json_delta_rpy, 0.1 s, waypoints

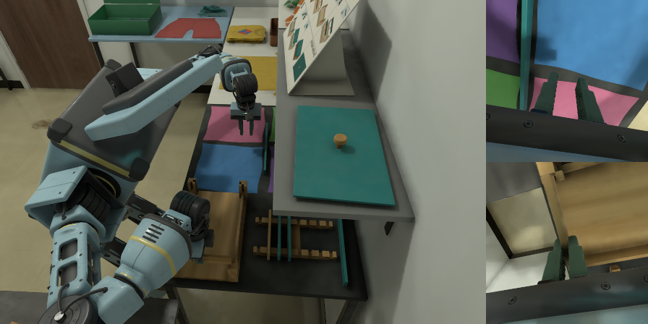R 363 -261 106, -1 -1 -100, -5 100 -1, 7. L 416 293 99, 0 1 -100, -100 -5 0, 26. Base. Camera 563 -700 910, -12 71 -70, 99 14 -3

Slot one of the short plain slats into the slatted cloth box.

{"right": {"position": {"x": 1.2, "y": 1.9, "z": -3.7}, "rotation": {"roll": 0.0, "pitch": 1.7, "yaw": 0.0}, "grip": 0.00}, "left": {"position": {"x": 0.1, "y": 0.0, "z": 0.0}, "rotation": {"roll": 0.2, "pitch": -0.4, "yaw": 0.1}}, "base": {"forward": -0.3, "left": 0.0, "turn_left": 0.0}}
